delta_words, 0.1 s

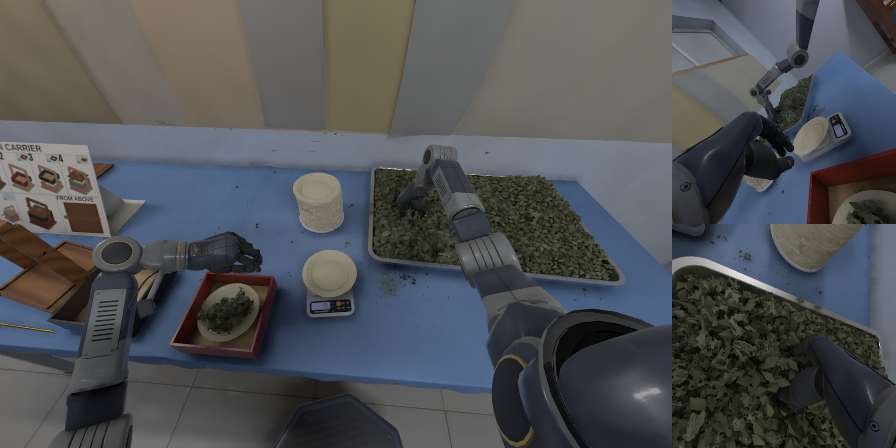R 266 578 564, 41 90 -17, -76 44 49, 14, tips 15 31 125, 21 60 126, 4 60 126, -12 58 122, -28 51 109. L -197 482 308, 45 86 25, -85 50 -17, 4, tips 15 -37 125, 23 -56 126, 6 -56 125, -10 -40 66, -22 -39 60. Base. Head -12 47. Camera 1382, 0 73 68, 100 0 0

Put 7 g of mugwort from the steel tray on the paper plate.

R right 3 down 1 near 2 tipnear 2 tipright 2 close 10t500506500i500494500m500495500r500495500l500498500 L right 0t500499500m500500500r500501500l500500500 B500500500
